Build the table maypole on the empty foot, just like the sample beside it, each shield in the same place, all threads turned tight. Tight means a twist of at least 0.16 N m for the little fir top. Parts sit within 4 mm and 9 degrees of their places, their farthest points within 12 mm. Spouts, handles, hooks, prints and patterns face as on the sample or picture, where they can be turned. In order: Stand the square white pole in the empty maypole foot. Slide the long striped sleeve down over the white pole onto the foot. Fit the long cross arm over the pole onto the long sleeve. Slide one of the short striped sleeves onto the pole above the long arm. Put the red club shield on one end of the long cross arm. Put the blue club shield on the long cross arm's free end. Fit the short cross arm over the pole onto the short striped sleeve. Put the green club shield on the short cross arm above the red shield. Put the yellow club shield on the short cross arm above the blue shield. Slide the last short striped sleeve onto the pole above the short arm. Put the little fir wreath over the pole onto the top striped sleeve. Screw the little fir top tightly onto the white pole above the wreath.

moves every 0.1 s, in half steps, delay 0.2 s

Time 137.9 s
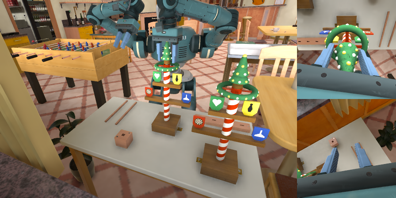C530 R464539442459577451424501564040e425507510 L517551417501600500410501544058e584517442

L500500500500388500500e500480512
L500498500500388500500
L500500500500388500500
L500500500500388500500
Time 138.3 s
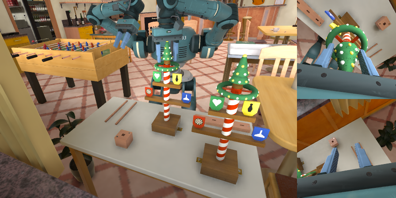C530 R464540442459577451424501564040e425507510 L517551417501600500407501464058e585513444

L500500500500388500500
L498498500500388500500e496478517
L498500500500390500500
L500498500500390498500
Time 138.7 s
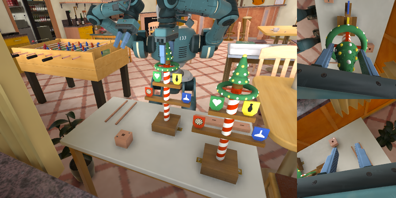C530 R464540442459577451424501564040e425507510 L517551417501600500462500408058e584510446

L500500500500390498500
L500500500498388500500
L500500500498388500500e496476519
L500500500500388500500
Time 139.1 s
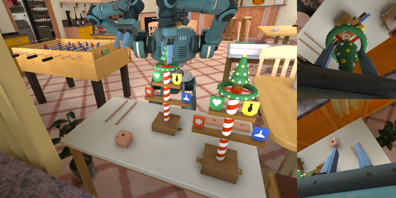C530 R464540442459577451424501564040e425507510 L517551417501600500541499409058e583506449

L498498500500388500500
L500500500500388500500
L500500500500390500500
L500500500500388500500
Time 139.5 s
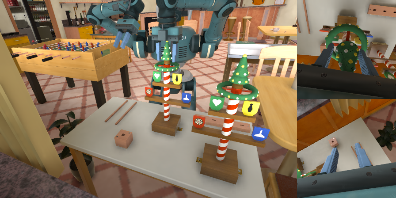C530 R464540442459577451424501564040e425507510 L517551417501600500594499467058e582502453

L498498500500388500500
L500498500500390500500
L500500500500388500500
L500500500500388500500e497496506
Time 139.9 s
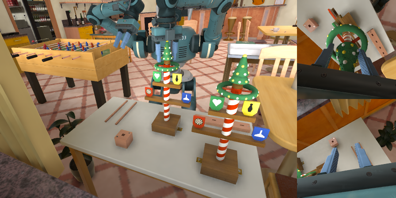C530 R464540442459577451424501564040e425507510 L517551417501600500589499546058e580499457

L500500500500388500500e503504496
L502500500500388500500
L500500500500398500487
L498500500500436500500
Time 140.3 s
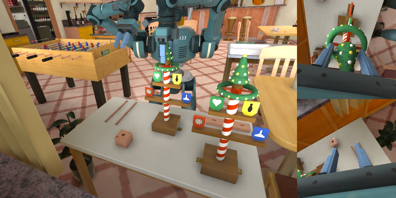C530 R464540441459577451424501564040e425507510 L517551417501600500528500596058e579498458

L500500500500486500500
L502500500500544500500
L500502500500588500500
L500502500500608500495
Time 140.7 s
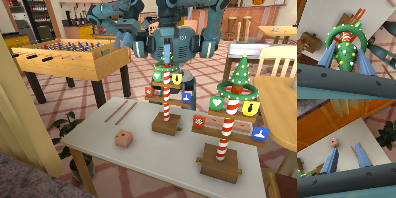C530 R464540442459577451424501564040e425507510 L517551417501600500513500599050e579498459

L502502500500612498500
L502502500500612500500
L500502498500612500500
L500502498500612500500
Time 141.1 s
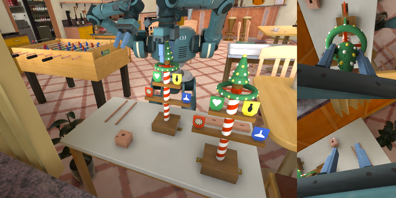C530 R464540442459577451423501564040e425507510 L517551417501600500580500560050e582502454

L500502500500612500500
L500502500500612500500
L500504500500612500500e504516487
L500504498500612500500
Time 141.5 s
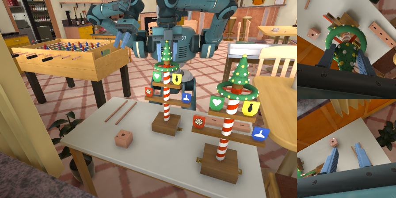C530 R464540442459577451423501564040e425507510 L517551417501600500598499482050e583506449

L500504500500612500500
L500504500500612500500
L500504500500614500500
L500504500500612500500
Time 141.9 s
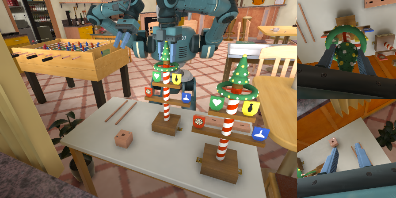C530 R464540442459577451424501564040e425507510 L517551417501600500554499416050e584510446

L500504500500612500500e503514490
L500504500500612500500
L500506500500614500500
L500506498502612500500
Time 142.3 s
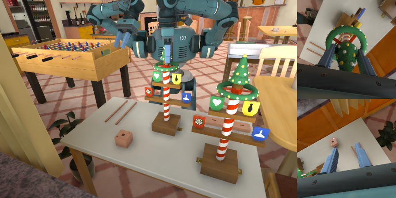C530 R464539442459577451423501564040e425507510 L517551417501600499476500403050e585513444

L500506498502612500500
L500506500500614500500
L500506502500614500500e501512494
L500506500502612500500e500502500
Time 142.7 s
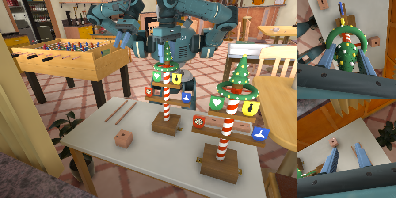C530 R464540442459577451423501564040e425507510 L517551417501600499413500451050e584517442

L500506500502612500500e500498500
L500506500502612500500
L500506500502612500500
L500506500502612500500
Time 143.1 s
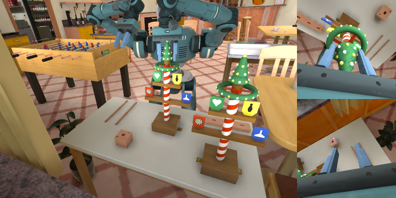C530 R464539442459577451423501564040e425507510 L517551417501600499405501530050e584518441

L500506502502606500500
L500506502500568500500
L500506500502526500500
L500506500502504500500
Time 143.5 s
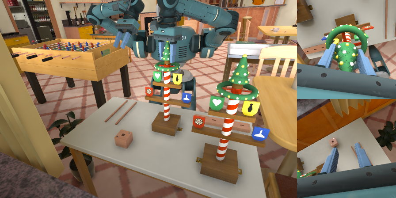C530 R464540442459577451424501564040e425507510 L517551417501600499446501584050e584521440

hold
L500500498500500500500
L500500498
hold
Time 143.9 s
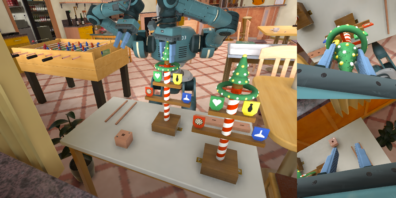C530 R464540442459577451424501564040e425507510 L517551416501600499448501585050e584521440

hold
L500504502500494500510
L498506502500482500508
L498506502500446498500
L500502500500410498500e502476512
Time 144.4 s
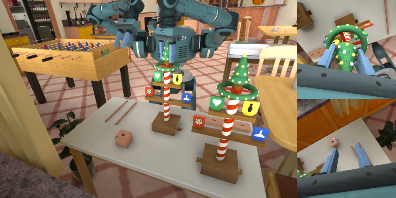C530 R464539442459577451424501564040e425507510 L517551417501600499445501584055e584521440

L500498500500392500500
L500498500500388500500e504474514
L500500500500388500500
L500500500498388500500
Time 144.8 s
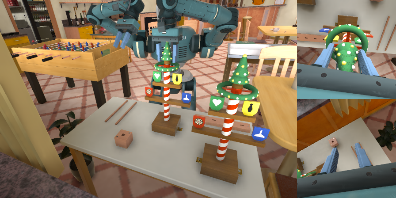C530 R464539442459577451424501564040e425507510 L517552417501600500406501535058e584517442

L500498500498388500500
L500498500500388500500
L498500498500390500500e498480514
L498500500500390500500
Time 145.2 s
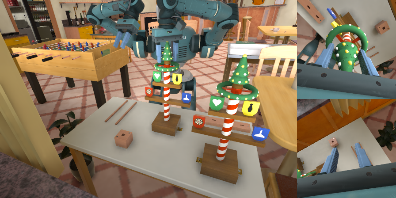C530 R464540442459577451424501564040e425507510 L517552417501600500411501455058e585513444

L500498500500388500500
L500500500500388500500
L500500500498388500500e496480515
L500500500500388500500
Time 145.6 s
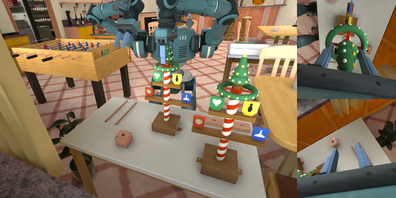C530 R464540442459577451424501564040e425507510 L517552417501600500471500404058e584509447

L500498502500388500500
L500500500500390500500e492478519
L500500500500390500500
L498498500500390500500
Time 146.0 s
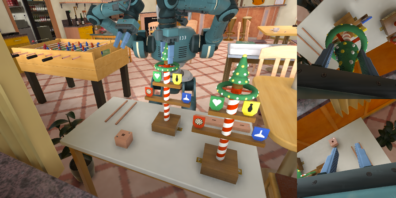C530 R464540442459577451424501564040e425507510 L517552417501600500550499413058e583505450

L500500500500388500500
L500500500500388500500
L500500500500388500500
L498498500500388500500
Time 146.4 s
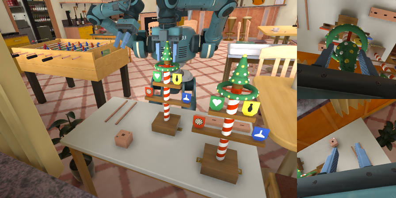C530 R464540442459577451424501564040e425507510 L517552417501600500597499476058e582502454

L498500500500388498500
L500500500500388500500
L500500500500388500500e499494504
L502500500500390500500e503502496
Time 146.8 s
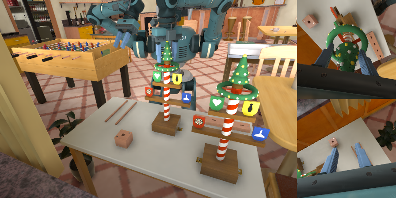C530 R464540442459577451424501564040e425507510 L517552417501600500584499554058e579498458

L500500500500390500500e500502498
L500500500500396500487
L500500500500434500500
L500500500500484500500
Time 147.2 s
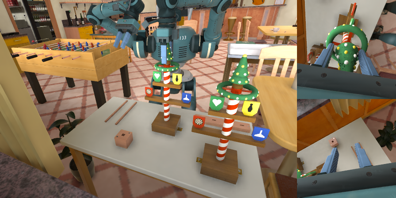C530 R464540441459577451424501564040e425507510 L517552417501600499520500598058e579498458

L500500500500544500500
L500500500500588500500
L502500500502610500500
L502502500500612500500
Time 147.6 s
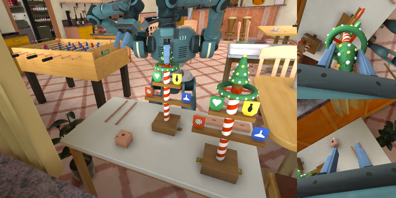C530 R464540442459577451424501564040e425507510 L517552417501600499522500598050e580499457

L502502500500612500500
L500502500500612500500
L500502500500612500500e504516483
L500502500500612498500
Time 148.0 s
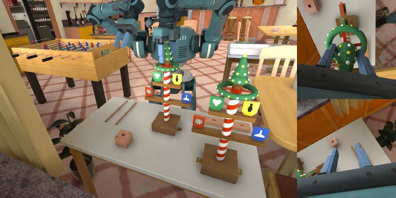C530 R464539442459577451423501564040e425507510 L517552417501600499586500550050e583504452

L500502500500612498500
L502502498500610500500
L502502498500612500500
L500504500500612500500
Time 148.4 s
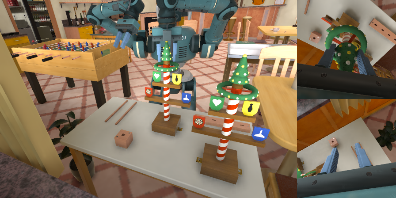C530 R464540442459577451424501564040e425507510 L517551417501600500596499472050e584507448

L500504500500614498500
L500504500500612500500e501514490
L500504498500612500500
L500504500500614500500
